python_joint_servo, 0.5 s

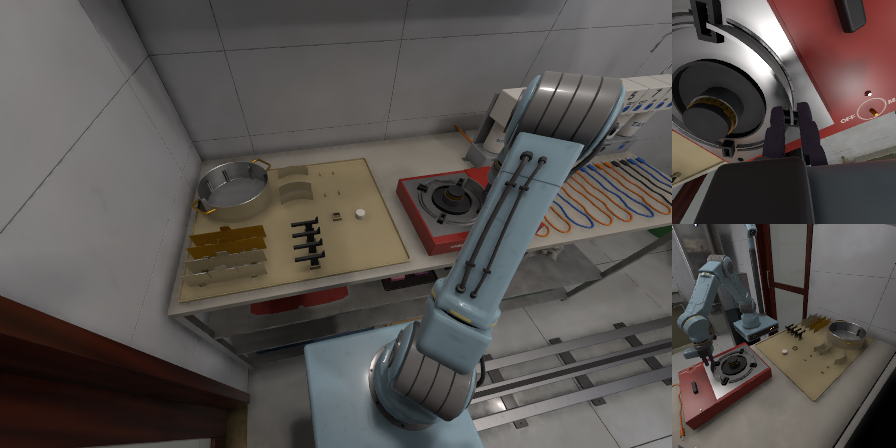R joints 40 36 -8 93 -4 54 -46, 462 -401 125, 11 -5 -99, -37 -93 1, 14. Torso joints 465. Base. Head -12 51. Camera 15 169 648, 62 -13 -77, -21 -98 0
arm.servo_j([0.704, 0.621, -0.142, 1.617, -0.069, 0.935, -0.796])
arm.gripper.move(0.014)
torso.move(0.465)
base.move(0.000, 0.000, 0.000)
head.move(-0.208, 0.882)

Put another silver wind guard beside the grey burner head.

arm.servo_j([0.504, 0.537, -0.205, 1.698, -0.074, 0.954, -0.504])
arm.gripper.move(0.019)
